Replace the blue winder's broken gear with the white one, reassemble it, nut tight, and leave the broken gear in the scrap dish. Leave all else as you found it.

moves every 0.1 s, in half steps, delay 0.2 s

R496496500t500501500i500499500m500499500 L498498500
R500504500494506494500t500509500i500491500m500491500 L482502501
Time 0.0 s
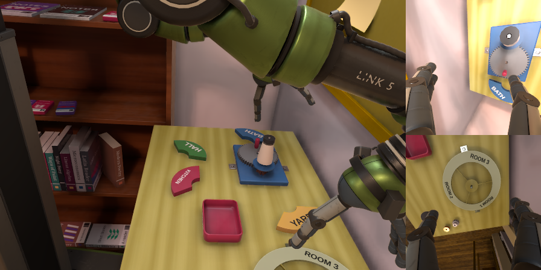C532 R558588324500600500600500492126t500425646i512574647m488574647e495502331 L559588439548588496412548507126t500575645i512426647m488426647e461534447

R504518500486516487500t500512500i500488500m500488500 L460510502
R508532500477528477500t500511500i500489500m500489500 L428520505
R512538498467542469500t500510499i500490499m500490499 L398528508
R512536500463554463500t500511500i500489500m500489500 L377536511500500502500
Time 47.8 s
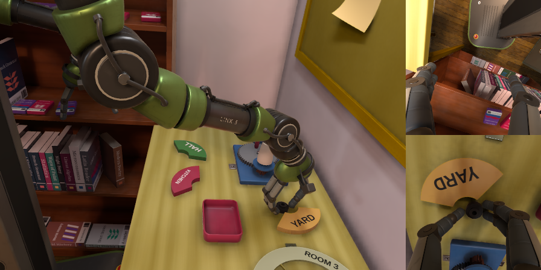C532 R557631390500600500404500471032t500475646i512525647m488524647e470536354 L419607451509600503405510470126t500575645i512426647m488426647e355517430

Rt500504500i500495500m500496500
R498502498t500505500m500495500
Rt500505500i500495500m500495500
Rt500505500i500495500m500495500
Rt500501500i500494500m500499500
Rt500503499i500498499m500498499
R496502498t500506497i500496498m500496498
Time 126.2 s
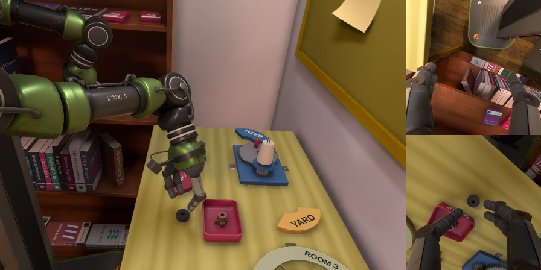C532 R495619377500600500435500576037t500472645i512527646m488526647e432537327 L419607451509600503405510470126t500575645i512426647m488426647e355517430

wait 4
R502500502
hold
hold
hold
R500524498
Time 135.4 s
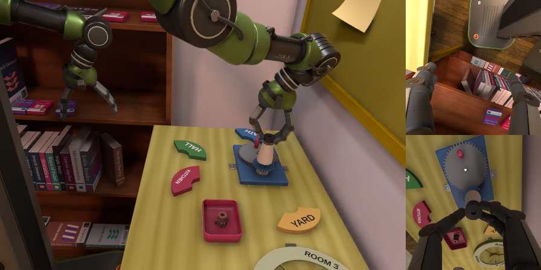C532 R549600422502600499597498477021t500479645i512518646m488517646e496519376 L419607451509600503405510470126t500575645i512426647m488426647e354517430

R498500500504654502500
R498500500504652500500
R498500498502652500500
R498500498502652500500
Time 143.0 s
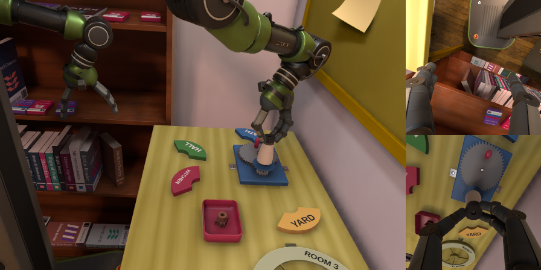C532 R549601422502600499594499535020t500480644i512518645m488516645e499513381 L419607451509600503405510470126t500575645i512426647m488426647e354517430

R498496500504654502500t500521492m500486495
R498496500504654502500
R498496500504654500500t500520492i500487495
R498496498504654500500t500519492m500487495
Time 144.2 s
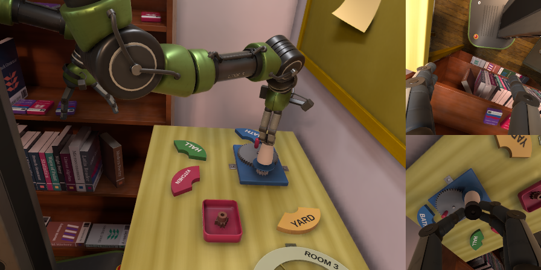C532 R549601422499600498450498414021t500479645i512518645m488516645e469535359 L419607451509600503405510470126t500575645i512426647m488426647e355517430

Rt500519493i500489496m500489496
hold
Rt500518493
hold
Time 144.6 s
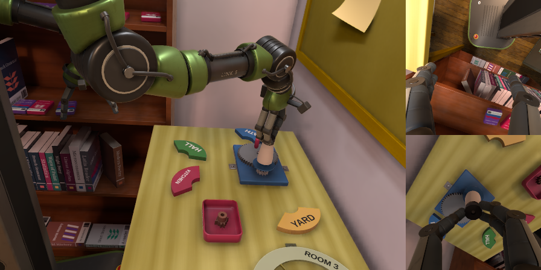C532 R549601422500600500436500423021t500479645i512518645m488516645e467536359 L419607451509600503405510470126t500575645i512426647m488426647e355517430

Rt500509497i500494498m500494498
Rt500500501i500499500m500499500
Rt500498500i500501500m500501500
R498498498t500498500i500502500m500503500
R498498498500478500500t500497499i500504500m500504500
R498500498500440500500t500495500i500506500m500508500
R500498498500402500500t500495500i500506500m500507500
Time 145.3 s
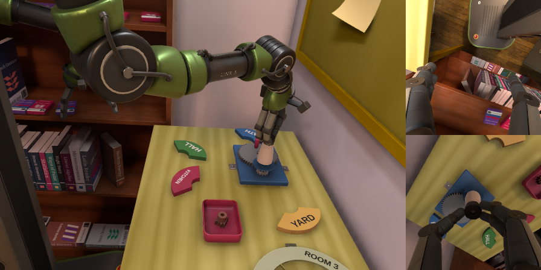C532 R549600422500600500436500423025t500476645i512520646m488518646e467536359 L419607451509600503405510470126t500575645i512426647m488426647e354517430

R500498500500374500500t500497500
R502498502502360500500i500503501m500503501
R502498502504352500500
R502496502504348500500
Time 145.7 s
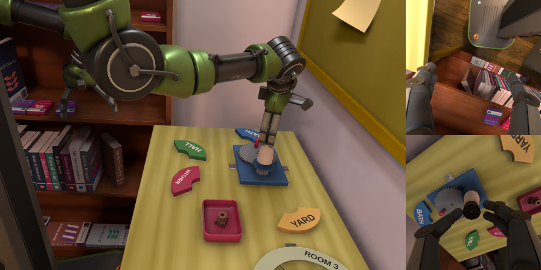C532 R548601421500600498473498404037t500471645i512526646m488525646e471535360 L419607451509600503405510470126t500575645i512426647m488426647e354517430

R500496502504348502500
R500496502502348502500
R498496502502348502500
R496494502500348502500
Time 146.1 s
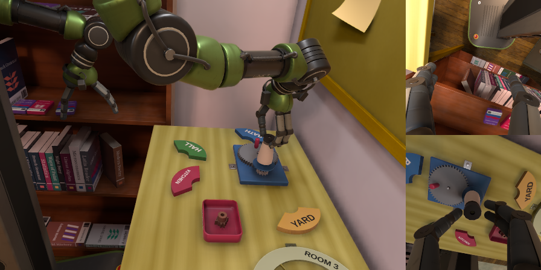C532 R549601421501600499552499415039t500471645i512528647m488527647e483529365 L419607451509600503405510470126t500575645i512426647m488426647e354517430

R496494502500348502500
R496494500498348502500
R494496500498348504500
R494496500498348504500
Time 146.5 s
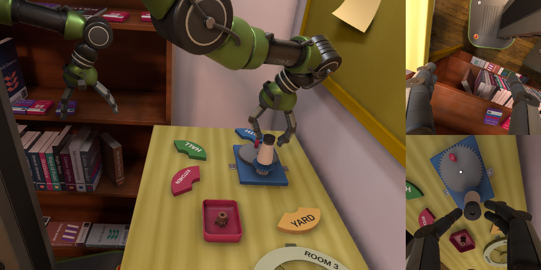C532 R549601422502600500598498482039t500471645i512528647m488527647e495519375 L419607451509600503405510470126t500575645i512426647m488426647e354517430

R494496500498348502500
R496496500498348502500
R496498498498348500500
R496498498498348500500
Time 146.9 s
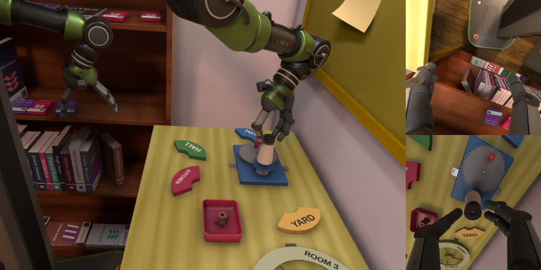C532 R549601422501600501580499560039t500471645i512528647m488527647e499512384 L419607451509600503405510470126t500575645i512426647m488426647e354517430

R496498496496348500500
R496496496496348500500
R496496494496348500500
R496498494498348498500
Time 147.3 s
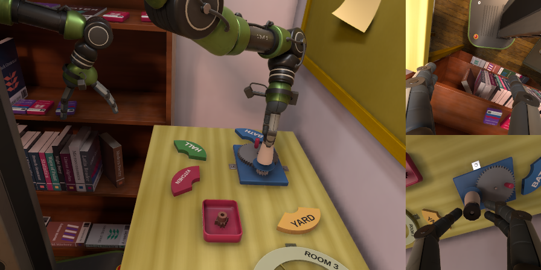C532 R549601422500600502509498600039t500471645i512528647m488527647e489519383 L419607451509600503405510470126t500575645i512426647m488426647e354517430

R496498494498348498500
R498498494498348498500
R498498494498348498500
R500498496500350498500
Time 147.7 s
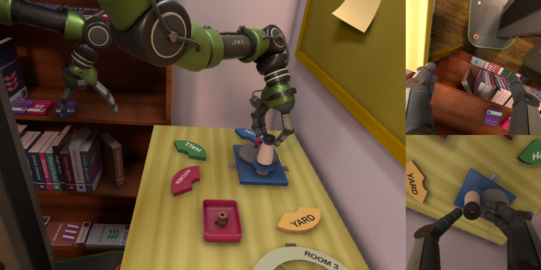C532 R549601422499600501432499573039t500471645i512528647m488527647e477529375 L419607451509600503405510470126t500575645i512426647m488426647e355517430

R500498496502354496500
R502496498502366496500
R504496498502404494500
hold
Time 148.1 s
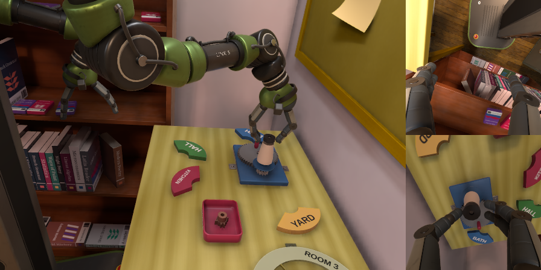C532 R548601422498600499400498499039t500471645i512528647m488527647e468535364 L419607451509600503405510470126t500575645i512426647m488426647e355517430

R502498498502476496500
hold
hold
hold
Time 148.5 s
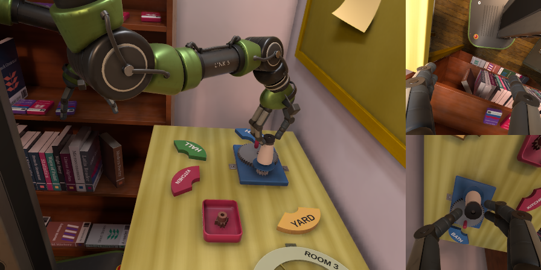C532 R549600422501600500409500459039t500471645i512528647m488527647e466536360 L419607451509600503405510470126t500575645i512426647m488426647e355517430

hold
Rt500503501i500496500m500495500
Rt500504501i500495500m500494500
R498498500500500502500t500504500i500495500m500494500
R498498500500506502500t500506500i500495500m500495500
